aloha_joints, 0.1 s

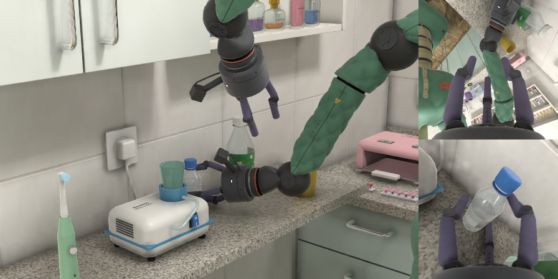R joints -4 60 49 49 163 52 -76, 743 46 981, 91 37 -19, 32 -35 88, 76. L joints 0 14 21 102 21 37 -120, 514 82 1184, 13 -53 -84, 96 -15 24, 52. Torso joints 401. Camera -232 1017 1463, 66 -70 -26, -73 -68 -2
[0.001, 0.249, 0.367, 1.777, 0.360, 0.645, -2.091, 0.51, -0.065, 1.050, 0.863, 0.849, 2.853, 0.899, -1.335, 0.74, 0.401]

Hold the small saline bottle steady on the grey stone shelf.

[0.001, 0.250, 0.368, 1.776, 0.359, 0.646, -2.098, 0.51, -0.065, 1.053, 0.862, 0.847, 2.853, 0.897, -1.335, 0.35, 0.401]
